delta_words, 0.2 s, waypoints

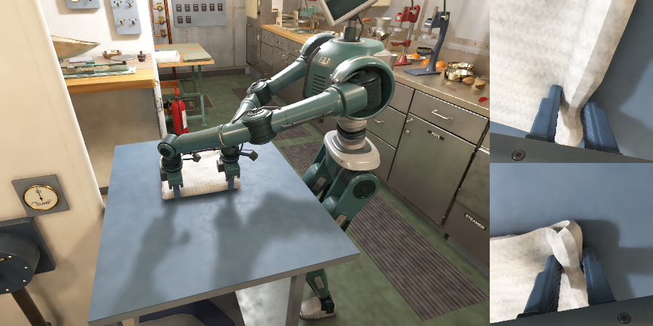R -58 651 914, -4 99 13, 28 14 -95, 23. L -246 652 863, -5 99 15, 29 15 -95, 23. Base. Camera 1490, 0 52 85, 100 0 0

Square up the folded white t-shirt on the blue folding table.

R left 1 down 3 away 2 close 5 L down 4 away 1 tipaway 0 close 5 B500500500
